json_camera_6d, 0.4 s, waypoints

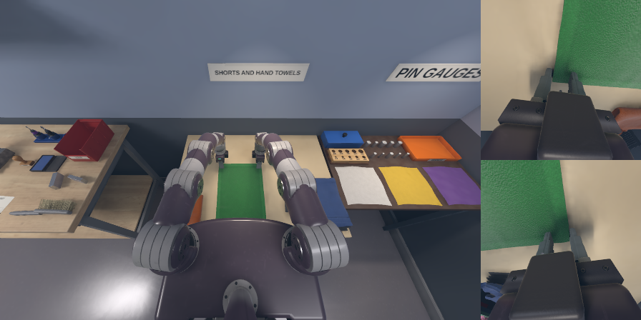R 117 27 1035, 0 64 77, 0 -77 64, 35. L -119 26 1037, 0 63 77, 0 77 -63, 35. Base. Head 0 56. Camera 1699, 0 -56 -83
{"right": {"position": [0.117, 0.027, 1.035], "rotation": [-1.000, 0.002, 0.002, -0.001, -0.772, 0.635], "gripper": 0.035}, "left": {"position": [-0.119, 0.026, 1.037], "rotation": [1.000, -0.003, 0.002, 0.004, 0.775, -0.632], "gripper": 0.035}, "base": [0.000, 0.000, 0.000], "head": [0.002, 0.979]}

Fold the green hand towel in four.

{"right": {"position": [0.116, 0.033, 1.045], "rotation": [-1.000, 0.002, 0.002, -0.001, -0.773, 0.635], "gripper": 0.035}, "left": {"position": [-0.119, 0.032, 1.046], "rotation": [1.000, -0.003, 0.002, 0.004, 0.775, -0.632], "gripper": 0.035}, "base": [0.000, 0.000, 0.000], "head": [0.001, 0.978]}
